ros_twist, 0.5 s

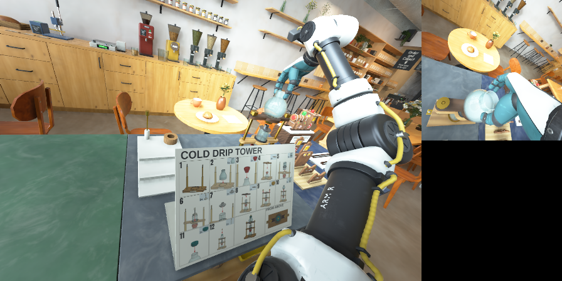R 258 -757 1151, 0 1 -100, 55 -84 -1, 59, tips 15 10 124, 24 84 125, 7 84 125, -10 40 66, -21 39 59. Base. Head -57 23. Camera 178 -84 1239, 37 -77 -51, -81 -54 23

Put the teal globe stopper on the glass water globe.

twist: {linear: {x: 0.001, y: 0.001, z: 0.052}, angular: {x: 0.00, y: 0.00, z: 0.00}}
gripper: {position: 0.077}
thumb: {thumb_x: 0.000, thumb_y: -0.017, thumb_z: 0.000}
index: {index_x: 0.000, index_y: 0.018, index_z: 0.000}
middle: {middle_x: 0.000, middle_y: 0.018, middle_z: 0.000}
ring: {ring_x: 0.000, ring_y: 0.000, ring_z: 0.000}
little: {little_x: 0.000, little_y: 0.000, little_z: 0.000}
cmd_vel: {linear: {x: 0.000, y: 0.000}, angular: {z: 0.000}}
head: {pan: 0.00, tilt: 0.00}
